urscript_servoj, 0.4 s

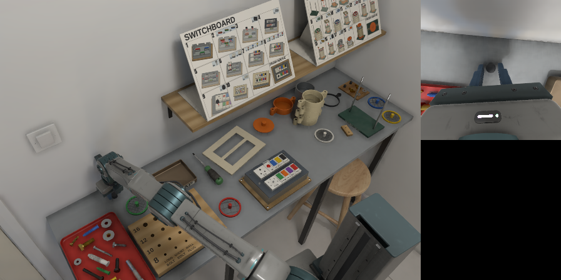R joints 64 78 -18 40 21 52 -4, 324 -707 23, 7 -20 -98, -96 -29 -1, 32. Torso joints 551. Base. Camera 376 156 1182, -33 -59 -74, -88 48 0
servoj([1.1106, 1.3641, -0.3137, 0.6999, 0.3752, 0.9000, -0.0777])
rq_move(181)
set_torso([0.551])
set_base([0.000, 0.000, 0.0000])

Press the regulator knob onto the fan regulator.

servoj([1.1117, 1.3717, -0.3124, 0.6964, 0.3758, 0.8943, -0.0774])
set_base([0.000, 0.000, 0.0002])
